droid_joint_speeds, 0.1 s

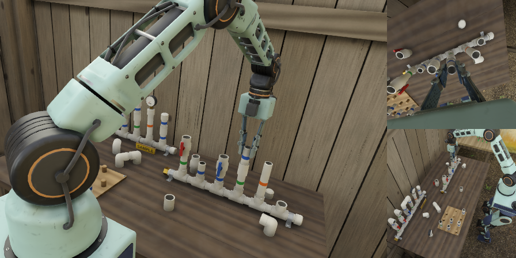R joints 26 41 14 76 -11 65 -3, 587 -181 214, -2 -2 -100, -12 -99 2, 25. Torso joints 394. Base. Camera -177 -302 564, 85 36 -37, 43 -89 12

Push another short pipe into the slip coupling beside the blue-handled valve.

[0.00, 0.03, -0.01, 0.03, -0.01, -0.07, 0.00, 0.90, 0.000, 0.000, 0.000, 0.00]
